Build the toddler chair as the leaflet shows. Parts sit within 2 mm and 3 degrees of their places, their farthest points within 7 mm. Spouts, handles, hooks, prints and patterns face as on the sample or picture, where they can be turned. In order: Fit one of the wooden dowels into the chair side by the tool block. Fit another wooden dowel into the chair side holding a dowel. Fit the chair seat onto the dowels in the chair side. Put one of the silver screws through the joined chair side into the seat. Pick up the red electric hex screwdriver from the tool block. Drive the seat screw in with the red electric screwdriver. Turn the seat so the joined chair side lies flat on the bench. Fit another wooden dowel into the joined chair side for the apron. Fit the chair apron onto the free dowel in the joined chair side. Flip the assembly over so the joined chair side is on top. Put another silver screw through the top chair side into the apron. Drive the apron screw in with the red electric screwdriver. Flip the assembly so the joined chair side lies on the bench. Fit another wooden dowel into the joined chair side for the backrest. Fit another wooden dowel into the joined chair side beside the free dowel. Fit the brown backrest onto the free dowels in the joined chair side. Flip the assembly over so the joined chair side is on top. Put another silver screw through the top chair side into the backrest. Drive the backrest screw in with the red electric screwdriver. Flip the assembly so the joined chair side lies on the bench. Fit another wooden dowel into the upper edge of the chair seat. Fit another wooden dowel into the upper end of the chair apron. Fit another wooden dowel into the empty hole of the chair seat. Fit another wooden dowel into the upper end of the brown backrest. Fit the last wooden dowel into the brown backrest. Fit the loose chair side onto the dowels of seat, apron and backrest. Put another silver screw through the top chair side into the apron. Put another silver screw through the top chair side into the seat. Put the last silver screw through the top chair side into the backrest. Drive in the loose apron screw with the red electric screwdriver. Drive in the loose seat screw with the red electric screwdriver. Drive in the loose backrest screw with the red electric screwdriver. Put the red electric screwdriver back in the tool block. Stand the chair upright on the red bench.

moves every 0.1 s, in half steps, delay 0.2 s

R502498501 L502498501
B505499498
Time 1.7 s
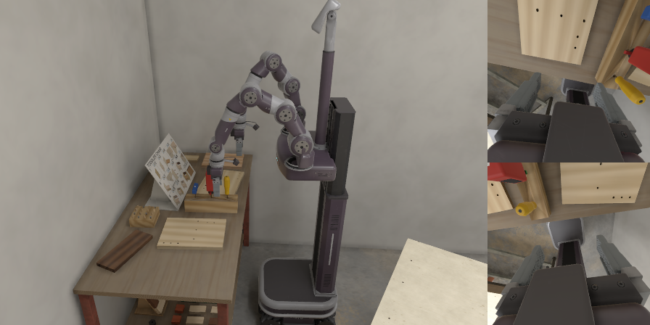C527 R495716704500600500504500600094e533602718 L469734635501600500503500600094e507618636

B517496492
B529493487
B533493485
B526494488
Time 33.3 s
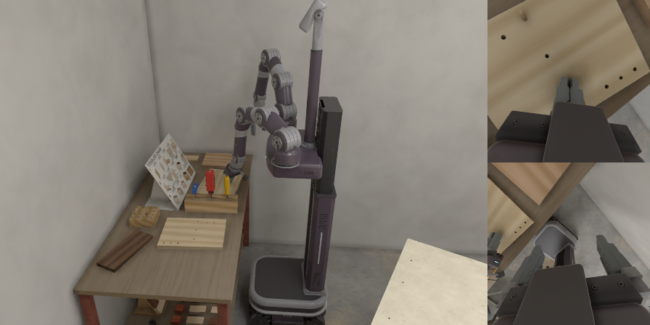C527 R523730799500600500565500576094e536609773 L476782739472588538579498562007e503664701

hold
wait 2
L500496500
L500490500
L501480498
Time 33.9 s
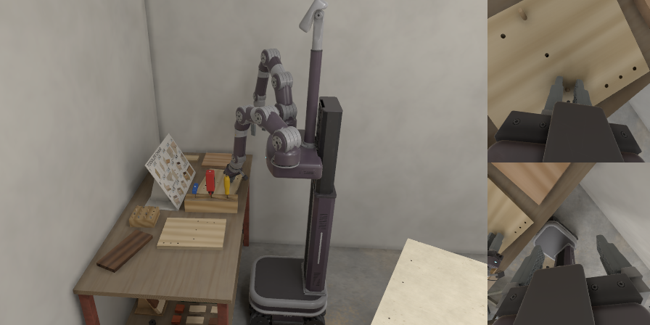C527 R523730799500600500565500576094e536609773 L476782739473588538578497562022e503664701

L502472497
L501466498
L501466498
L501472498
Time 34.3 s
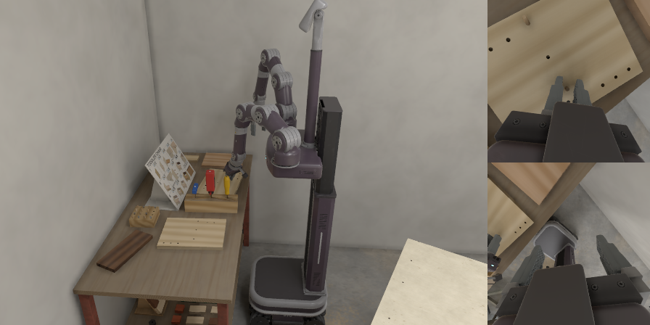C527 R523730799500600500565500576094e536609773 L476778738473588539578497562022e503661701

L501480498
hold
hold
hold
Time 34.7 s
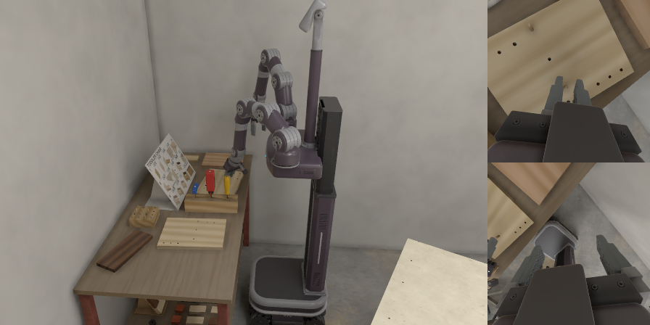C527 R523730799500600500565500576094e536609773 L476773739473588539578497562022e504655700

hold
hold
L500500500
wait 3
R491502499502498501500
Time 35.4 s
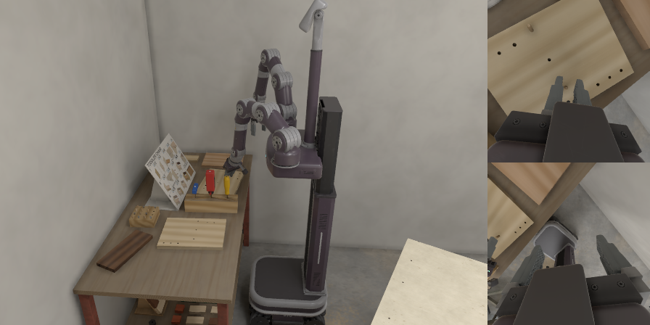C527 R523730799500600500565500576094e536609773 L476773739473588539578497562022e504655700

R476510503502496504500
R457520507503494509500
R439528512506490516500
R420534516508486520500
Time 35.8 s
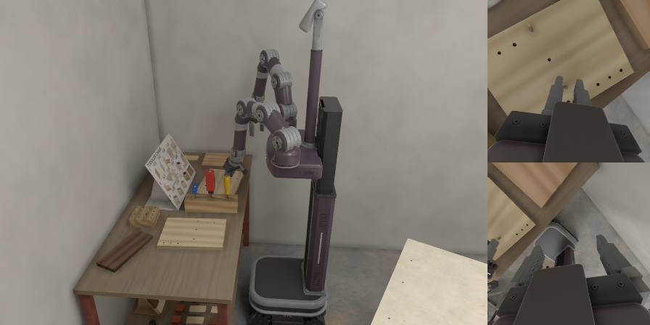C527 R519732800498600501563501578094e534610773 L476773739473588539578497562022e504655700

R406540519509484523500
R400542520509482523500
R400540520511482524500
R400538520509482526500
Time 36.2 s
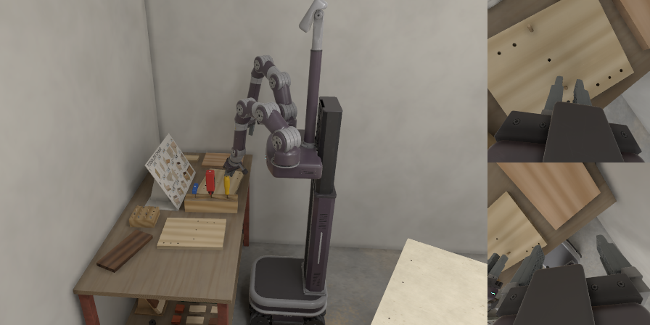C527 R501740804484599505554504584094e527618777 L476773739473588539578497562022e504655700

R400538520509482526500
R400540520511484524500
R401540518511484524500
R401538518511482527500
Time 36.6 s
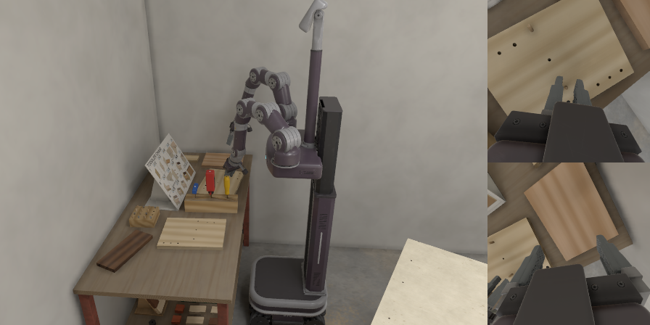C527 R479750809467594508541506591094e521634776 L476773739473588539578497562022e504655700

R403538520511482527500
R403538520511482524500
R402538517511484524500
R404538518509484526500
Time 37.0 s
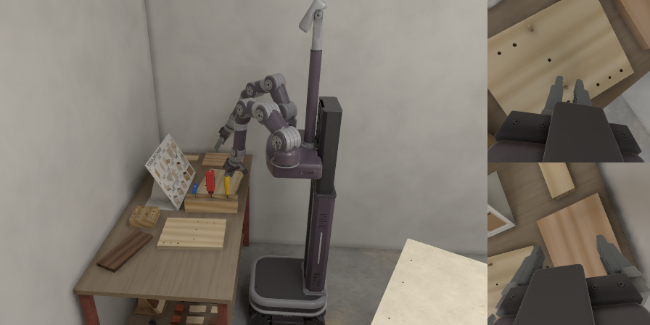C527 R460759813453588509530506595094e516654776 L476773739473588539578497562022e504655700

R407538517511484524500
R417532517510486521500
R432526512508488520500
R451516508507492514500e483556511 Le499502502
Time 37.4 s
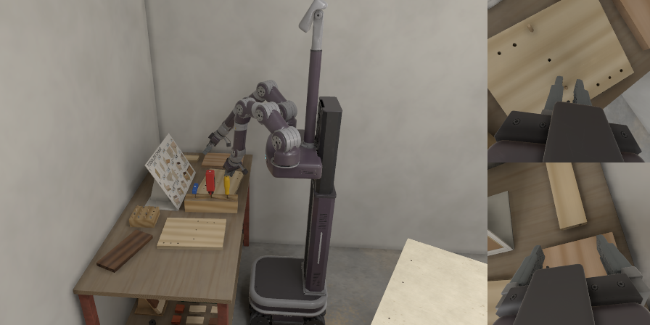C527 R438768817438578508516503599094e510675778 L476773739473588539578497562022e504655700

R471508504503496509500
R487502501501498506500
hold
R503496499502500501500
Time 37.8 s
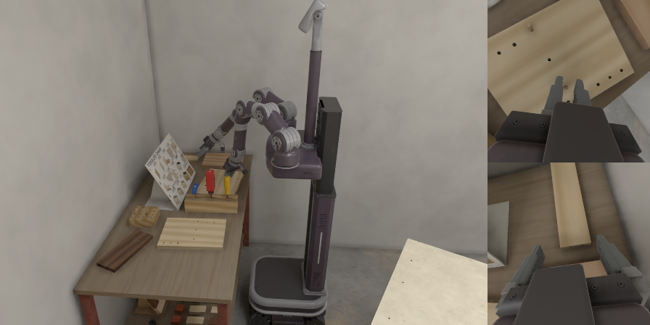C527 R426774819430572506509501600094e506687780 L476773739473588538578497562022e504655700

hold
R501498498
R502504497
R502510497e494506506 Le499502502
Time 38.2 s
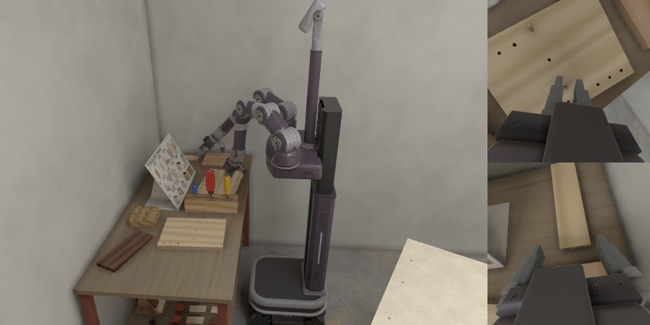C527 R426773820430571506509500600094e506688779 L476773739473588539578497562022e504655700

R503520499
R504530498
R504534498
R504532498
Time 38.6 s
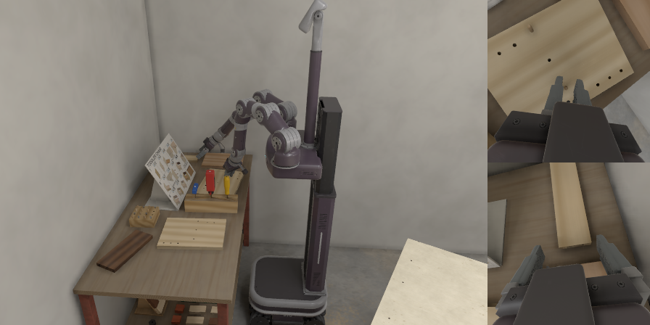C527 R426778820430571506509500600094e505690780 L476773739473588539578497562022e504655700

R503522499502500501500
R503512499
R505504496e493496507
R509498497
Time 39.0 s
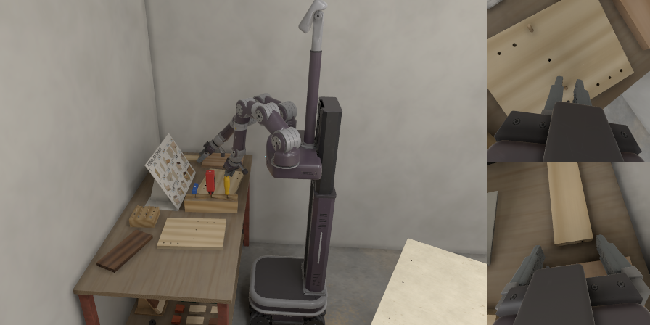C527 R426784820430571506509500600094e506698780 L476773739473588539578497562022e504655700

R521496497501500498500
R534498496501500496500
R548498493498500492500
R563500492499500487500
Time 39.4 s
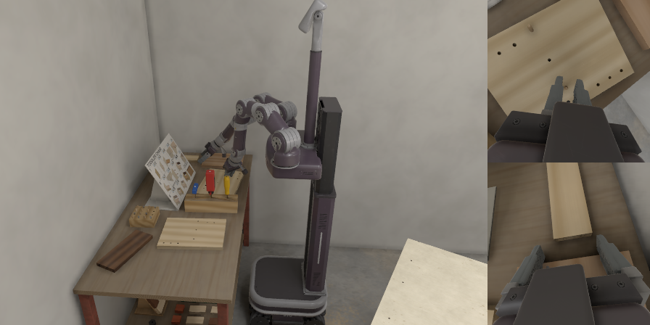C527 R429785819430571507509499600094e506696781 L476773739473588539578497562022e504655700

R575502492498500484500
R579502493498500482500
R575502492498500482500
R568502492498500482500
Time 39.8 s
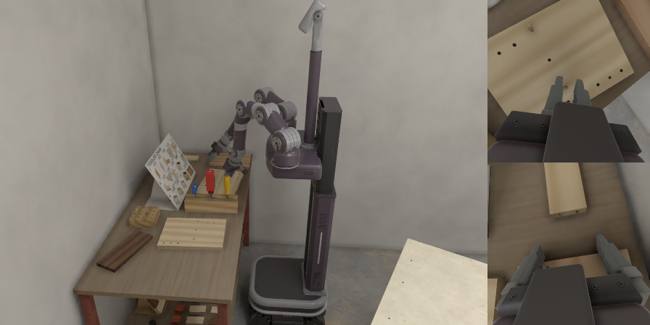C527 R443785818437577506509499600094e510689781 L476773739473588539578497562022e504655700

R560502492497500486500
R550504493498500492500
R535504494
R525502495
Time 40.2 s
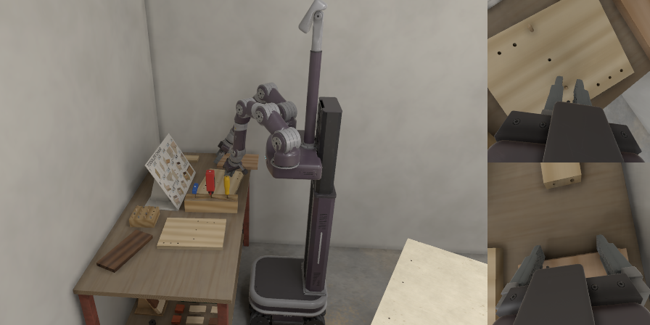C527 R456785817445584505509500600094e514681783 L476773739473588539578497562022e504655700

R515500496
R505494496
R499480497e492480504
R494464498e491466506 Le500500500
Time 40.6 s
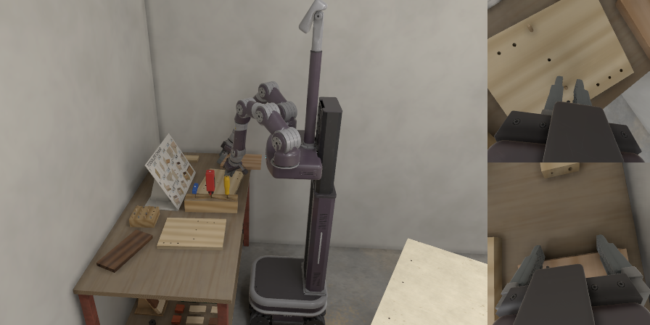C527 R460785817446584505509500600094e516680783 L476773739473588539578497562022e504655700

R491454499
R489452498
R491460499
R496474499
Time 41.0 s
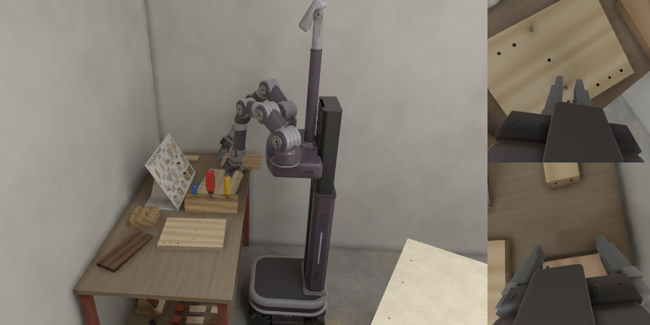C527 R458777817447584505509500600094e515673783 L476773739473588539578497562022e504655700

R498486499
hold
hold
hold
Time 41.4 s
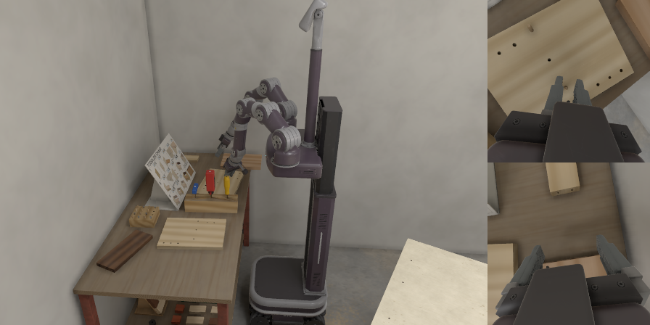C527 R457773817447584505509500600094e515668783 L476773739473588539578497562022e504655700

hold
hold
R502496497
R502494497
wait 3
L502486497
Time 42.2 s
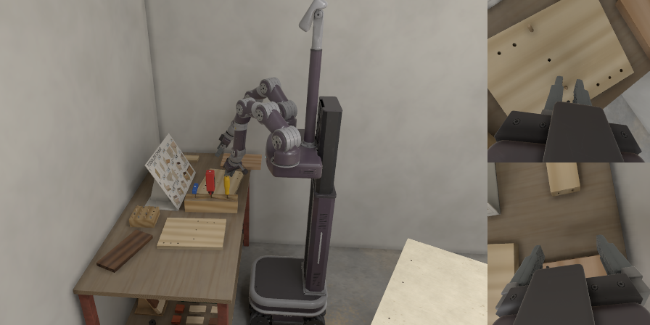C527 R457772817447584505509500600094e515668783 L476773739473588539578497562022e504655700

L501470496
L497448493
L494430491500498500500
L493412486500496500500
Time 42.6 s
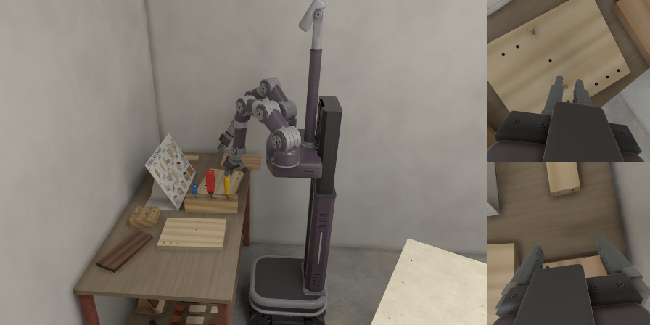C527 R457772817447584505509500600094e515668783 L476770739473588539578497562022e504652699

L491402477499496502500
L487406462497496501500
L483414446496494499500
L481424427493490500500
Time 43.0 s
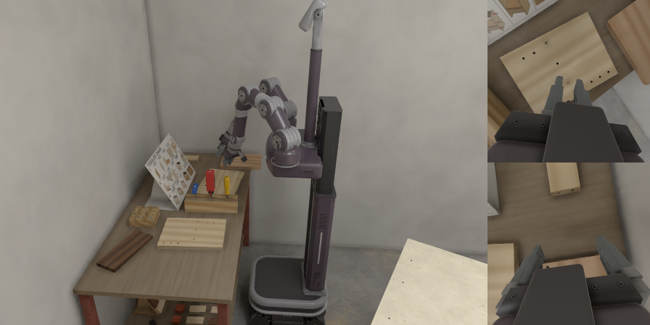C527 R457772817447584505509500600094e515668783 L474752736472588538577498563022e506636693

L480434415493488500500
L480438407493488500500
L481440406493488500500
L483442402491488499500
